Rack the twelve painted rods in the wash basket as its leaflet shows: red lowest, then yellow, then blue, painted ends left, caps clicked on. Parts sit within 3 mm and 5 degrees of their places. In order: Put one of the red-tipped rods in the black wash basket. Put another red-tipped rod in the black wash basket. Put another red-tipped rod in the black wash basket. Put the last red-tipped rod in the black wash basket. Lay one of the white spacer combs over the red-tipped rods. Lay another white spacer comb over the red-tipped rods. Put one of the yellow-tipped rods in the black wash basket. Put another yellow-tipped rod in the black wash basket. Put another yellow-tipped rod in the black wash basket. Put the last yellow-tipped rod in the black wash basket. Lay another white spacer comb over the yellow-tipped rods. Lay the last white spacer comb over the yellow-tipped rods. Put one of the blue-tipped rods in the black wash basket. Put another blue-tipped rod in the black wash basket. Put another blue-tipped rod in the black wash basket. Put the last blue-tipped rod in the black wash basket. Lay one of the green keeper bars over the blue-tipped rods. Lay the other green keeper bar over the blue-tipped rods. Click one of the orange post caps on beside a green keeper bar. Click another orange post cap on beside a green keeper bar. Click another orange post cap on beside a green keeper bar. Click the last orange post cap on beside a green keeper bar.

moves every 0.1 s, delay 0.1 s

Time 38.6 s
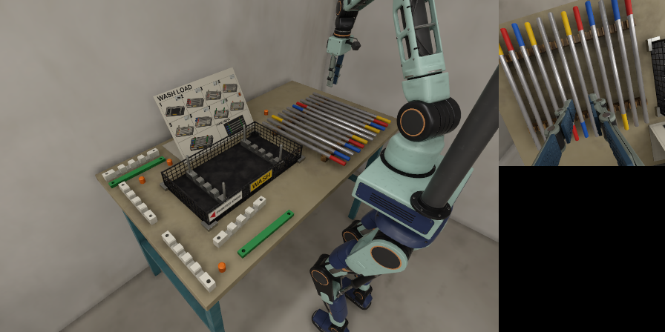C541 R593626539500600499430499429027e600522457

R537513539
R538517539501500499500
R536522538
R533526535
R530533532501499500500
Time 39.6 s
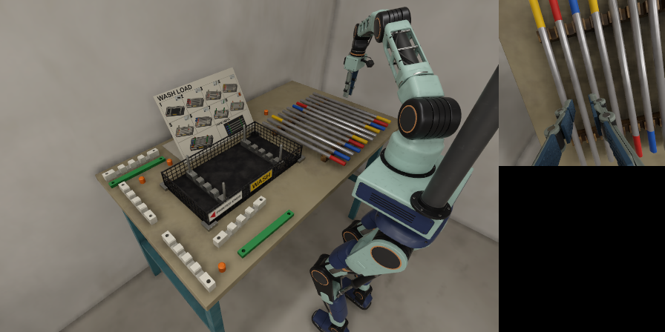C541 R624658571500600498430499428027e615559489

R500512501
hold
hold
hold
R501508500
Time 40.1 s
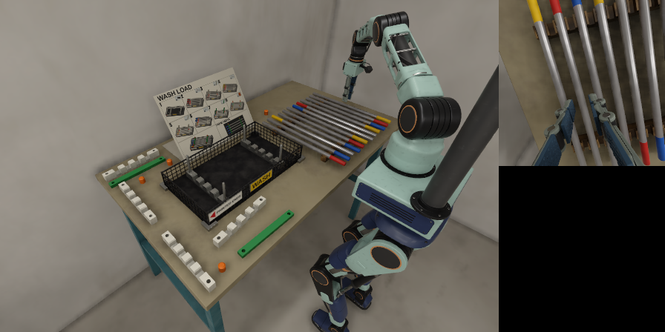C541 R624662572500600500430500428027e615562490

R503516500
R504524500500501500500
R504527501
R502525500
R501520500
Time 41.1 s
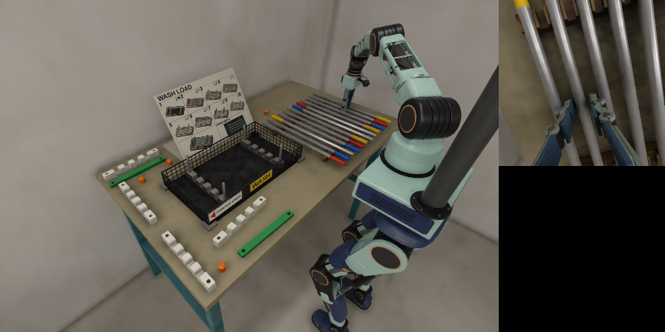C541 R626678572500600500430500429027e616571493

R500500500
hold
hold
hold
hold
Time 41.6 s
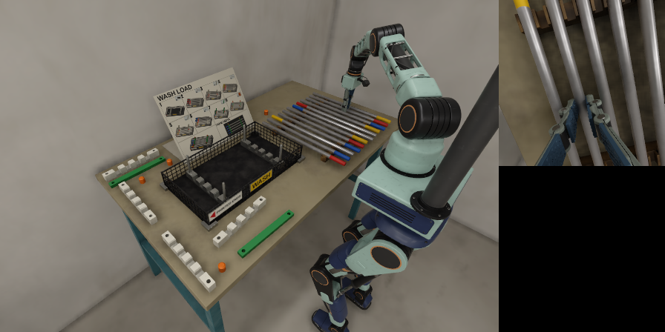C541 R626679572500600500430500429016e616571493

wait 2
R500491500
R500481499
R500462500501502500500
R497446498501505500500
R488444493500511500500e487466487
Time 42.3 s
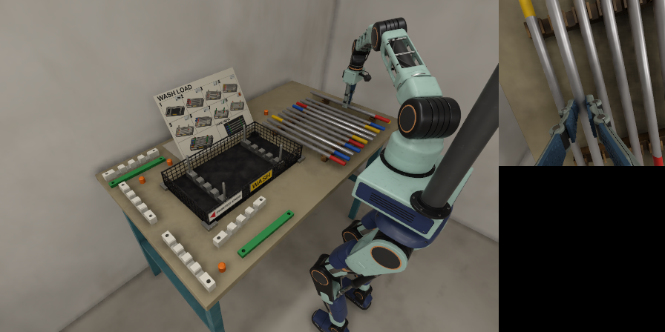C541 R626669572500600500428500431016e616566492

R478452485500516500500e478464484
R467465478500515500500e475463480
R460473473500514500500
R456482470499512500500
R455488470499510500500
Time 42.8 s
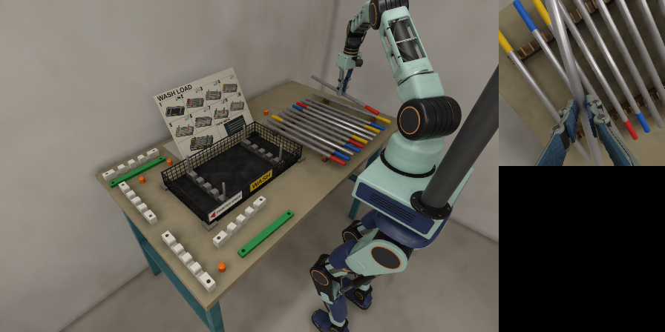C541 R610649561500600501412500453016e605546482

R454492469499509500500
R455494469499509500500
R454496468499510501500
R455497469499510500500
R454497469499510500500
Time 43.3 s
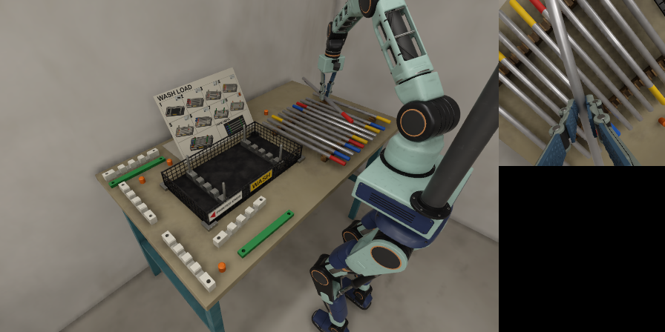C541 R586647544500600500404500472016e592535469

R453497468499510500500
R453497468499511501500
R455497469500511501500
R454497468500511500500
R454497468499510500500
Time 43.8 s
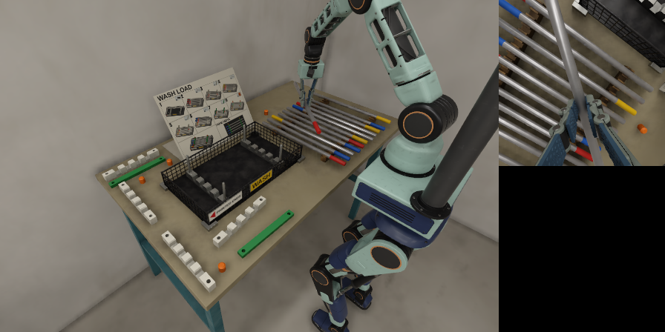C541 R561647528500600500400500494016e580530457

R453497468498510501500e478500479
R454498468499510501500e478501478
R454498468500510500500e480501478
R454497468500510500500e481501479
R454497468499510501500e482503481
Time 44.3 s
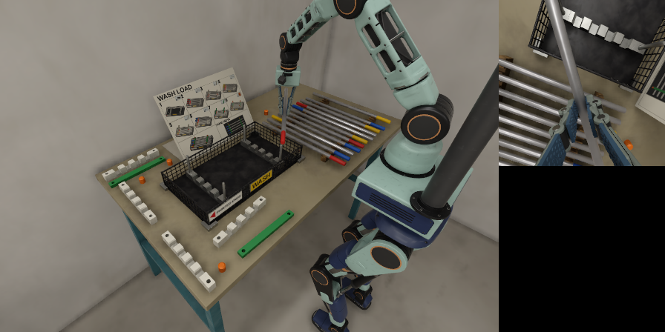C541 R536647510500600500401500515016e568530445

R455497469499510501500e483504481
R454497468500511500500e482506481
R454497468500511500500
R454497468500509501500
R455497469499508501500
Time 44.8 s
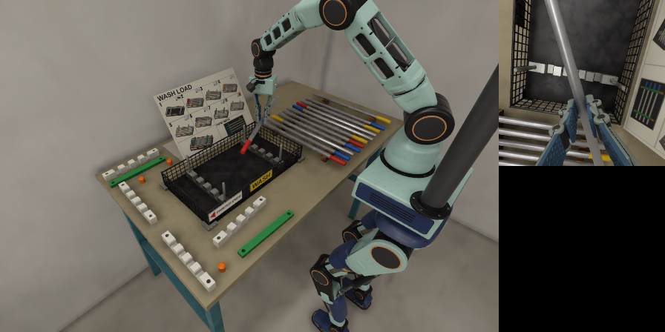C541 R511647493501600499407501536016e558533434

R455499468499508501500
R455501470500509501500
R454504468500510501500
R456508469500511501500
R461516473500513501500
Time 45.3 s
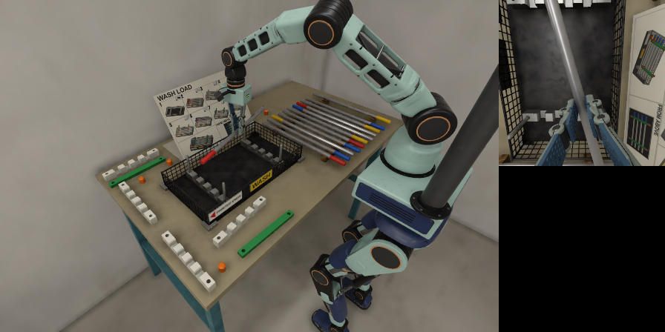C541 R487650476500600499415501553016e548541425

R468521479500515501500
R481519487499512500500
R493512495499507501500
R499505500500503501500
R501499500
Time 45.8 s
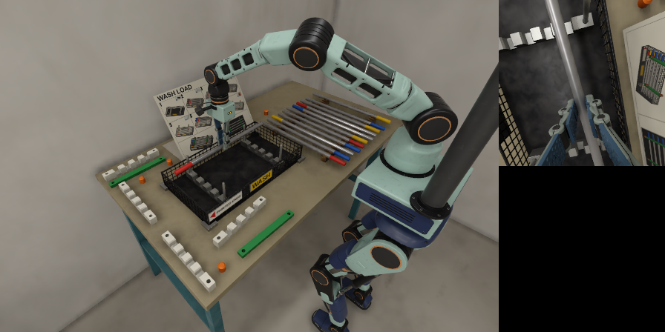C541 R475660468500600498428501569016e539552421

R501497500500500500500
R501496500
R501498501500501500500
R500504501
R501512501
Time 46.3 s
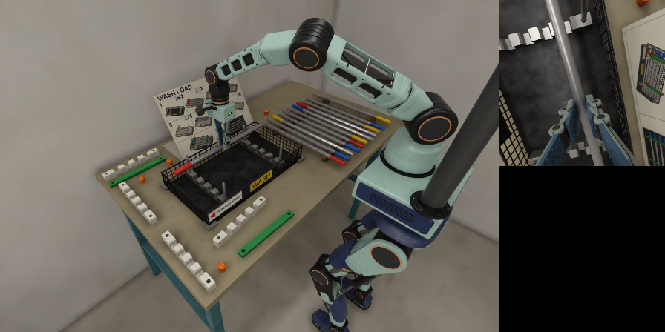C541 R475660468500600499429501570016e539553421

R501521502
R502526503501501500500
R501526502
R501522501
R500517501
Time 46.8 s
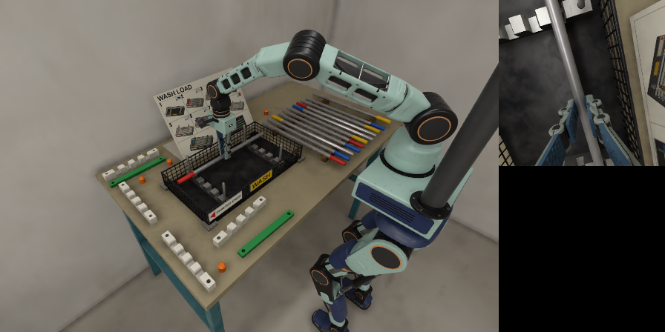C541 R476674469501600499429501571016e536559423

R501513500
R501509499
R500504500
R500500500
hold
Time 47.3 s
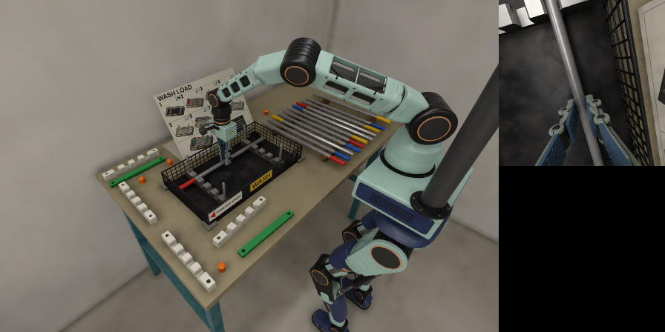C541 R476681469501600500429501571016e535564424

hold
R500497500
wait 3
R500500500500500500515
R500500500500500500511
hold
hold
R502498500500499500500
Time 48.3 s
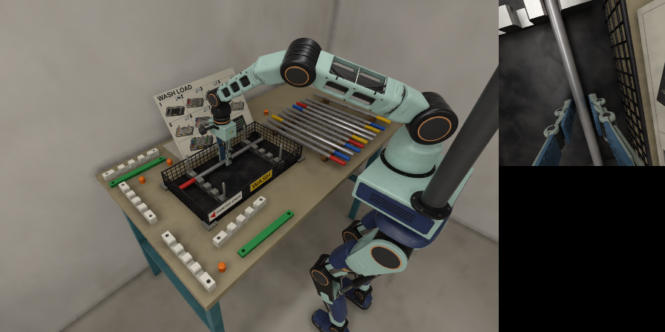C541 R475680470500600500429501571027e534564424

R502491500500496500500
R504481502500493500500
R510470505500488500500
R518465511500484500500
R527466518500482500500
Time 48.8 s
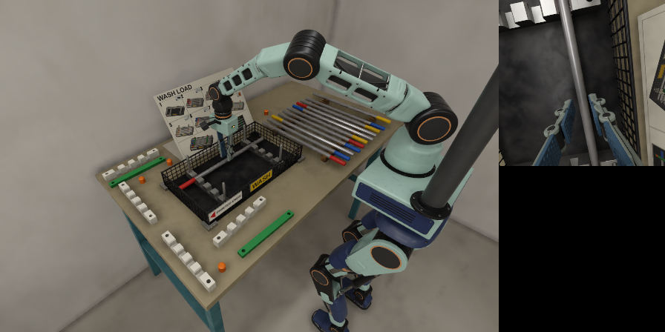C541 R478673470500600500422500562027e537558424

R536472523500482500500
R542480525499483499500
R545486527499485499500
R546492529500487499500
R546496529500488499500
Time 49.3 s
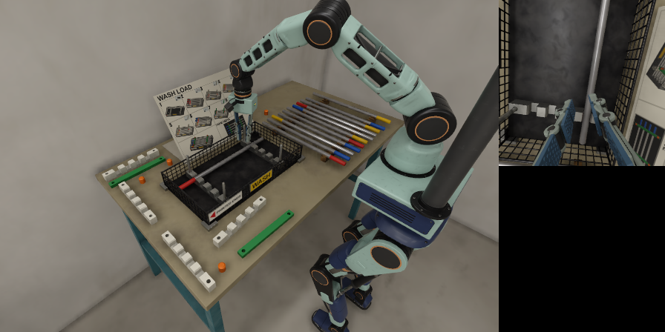C541 R497659483500600499406500534027e549541431

R546498529500487499500
R546499529500487500500
R547500530500487500500
R547500529500487499500
R547500529500486499500
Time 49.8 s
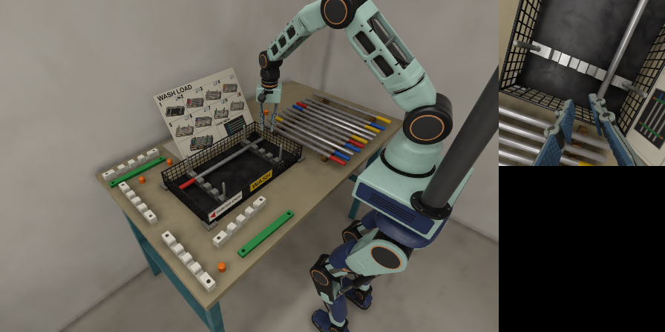C541 R522658498499600499401499511027e561534442

R546500529500486500500
R547500530500486500500
R547500529500486500500
R546500528500487499500
R546500528501487499500
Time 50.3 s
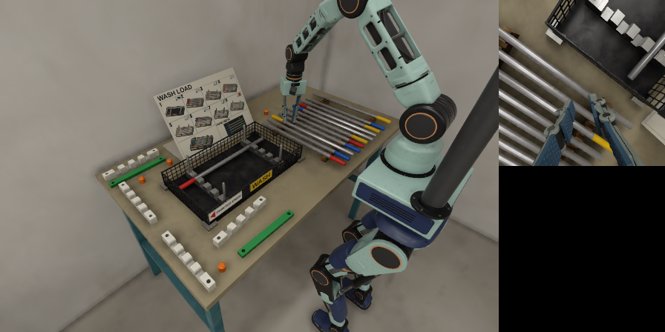C541 R547658514499600499401499484027e574531454

R548500529501486500500
R547500529500487500500e522504519
R547500530500488500500e520506519
R547500529500489499500e522507519
R547500529501491499500e524507519
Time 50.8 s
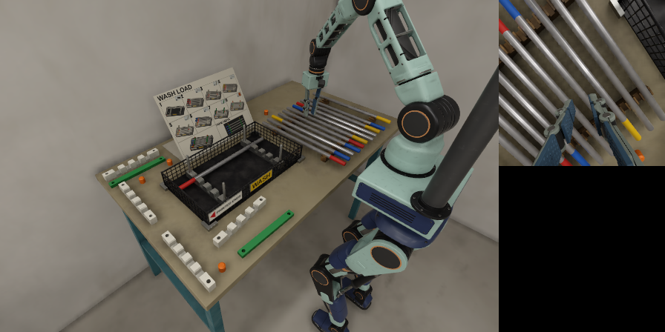C541 R572658530499600499408499461027e586533464

R546502528500491500500e524509519
R547503529500489500500e525512520
R544504527500487500500
R539506524501485500500
R530507518501485500500
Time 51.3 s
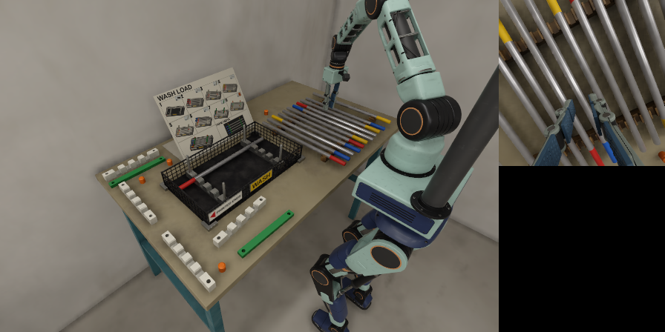C541 R597659546500600498418499443027e600539475

R515506509501489500500
R505503503501493499500
R501502501
hold
R500500500
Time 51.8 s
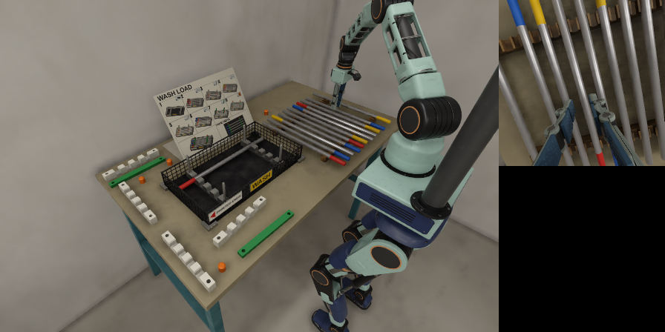C541 R605662551500600499430499429027e605542479

hold
hold
R500508500
R500517500
R499525500
R499527500
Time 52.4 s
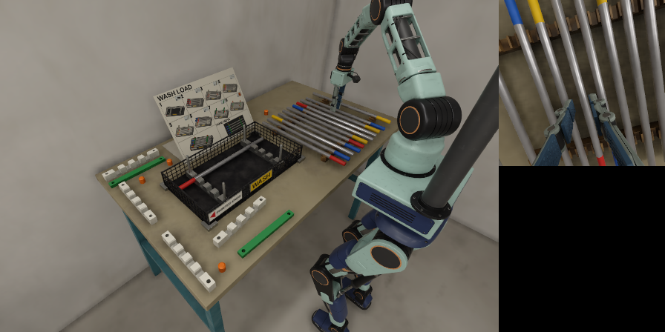C541 R605666551500600499430500429027e605544480

R500525500
R500520500
R500513500
R500509500
R500504500500500501500
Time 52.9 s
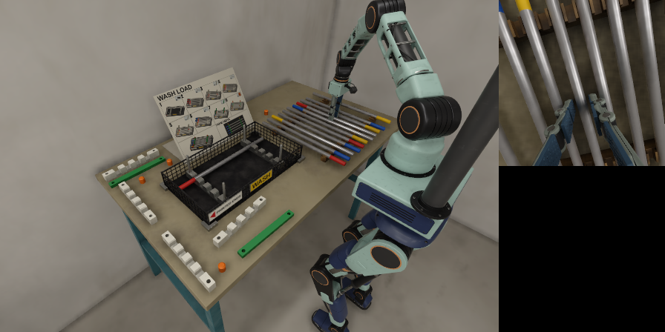C541 R605677551500600499429500429027e605551484

hold
R500500500
R500500500500500500473
hold
R500500500
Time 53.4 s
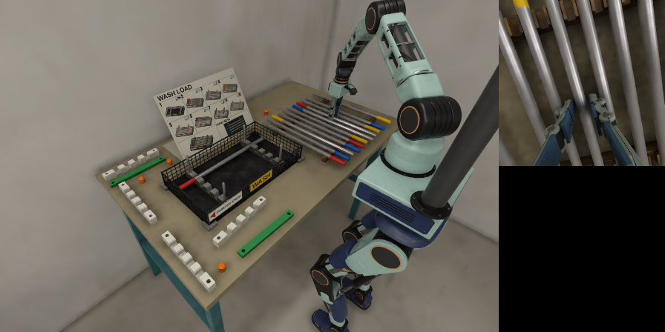C541 R605678551499600499430499429027e605551485

hold
hold
hold
hold
hold
R500492500
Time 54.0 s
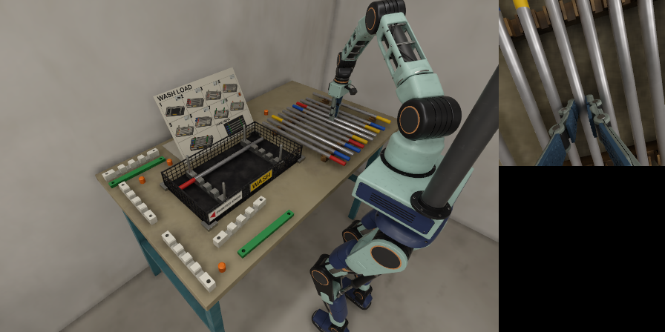C541 R605678551499600499430499429016e605551485

R500482500
R500464501501498500500
R498450499500495500500
R492448495500490500500
R484456489500485500500
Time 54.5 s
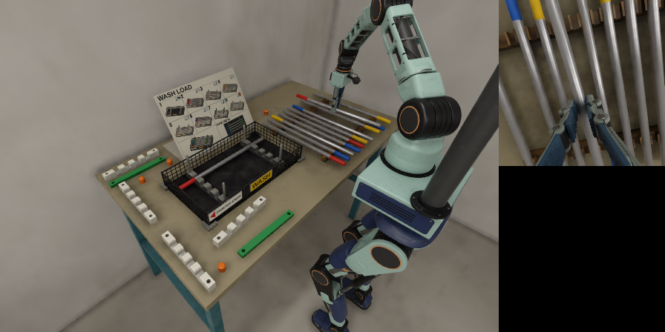C541 R605663550500600499433499425016e606544480

R473465481500482500500
R465471475500483500500
R460480471500485500500
R458485470500486500500
R457490468499488500500
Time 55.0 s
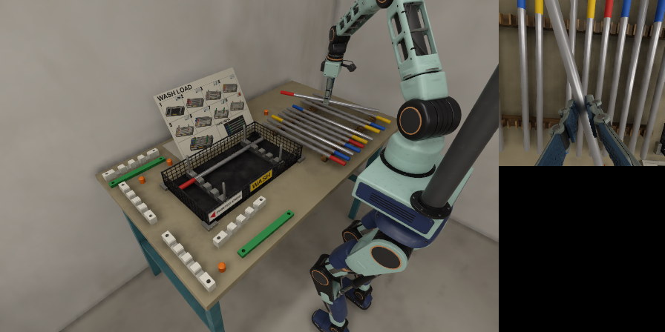C541 R588649538500600500460500408016e602530468

R455493467499489500500
R456496468500488500500
R455497468500487501500
R455497467499487501500
R456497468499487501500
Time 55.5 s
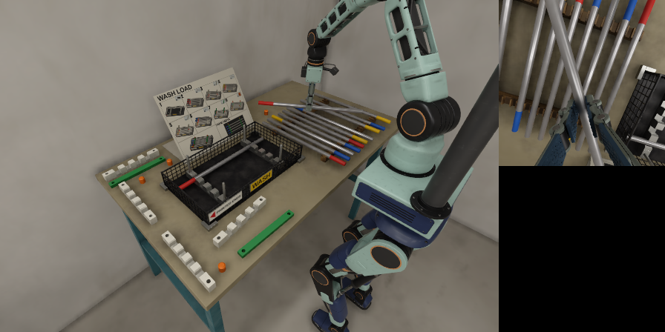C541 R564647520500600499483499402016e594524458

R456497468500487501500
R457497469500487500500
R455497468500487500500
R455497468500487501500
R457497468500487501500
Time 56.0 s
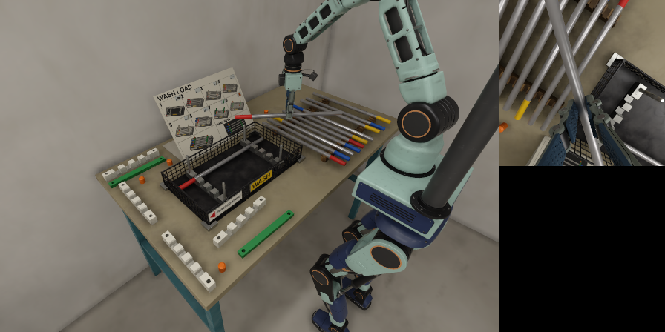C541 R540647503501600499508499400016e586523452

R456497468499487501500e481503489
R456497468500487501500
R456497467500487501500
R456497467500488501500
R455499467500489501500
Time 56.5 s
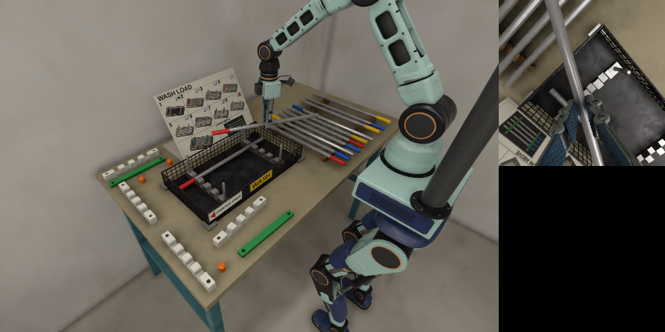C541 R516647486501600499532499405016e576525446

R456501468500490501500
R457502468500489501500
R457505469500487501500
R459510470500485501500
R467516476499484501500
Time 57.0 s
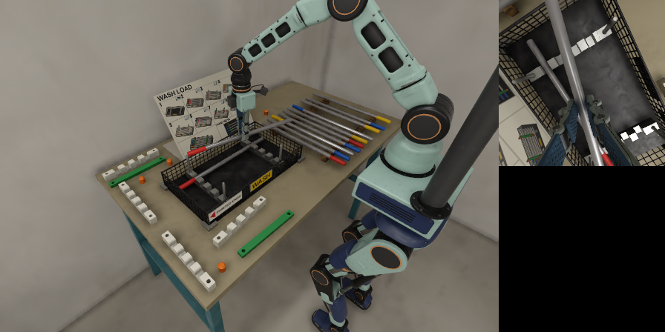C541 R493650468501600500552499415016e563532442

R475519481499484502500
R487516491500488501500
R495510497500492501500
R500504499
R501499500
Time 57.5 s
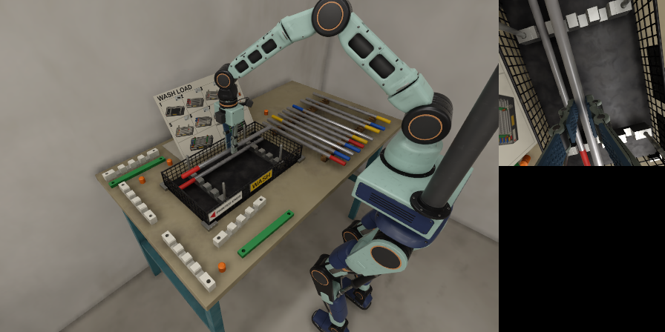C541 R483660461500600499571499430016e554541443

hold
hold
R500504500
R500512500501500500500
R500522500
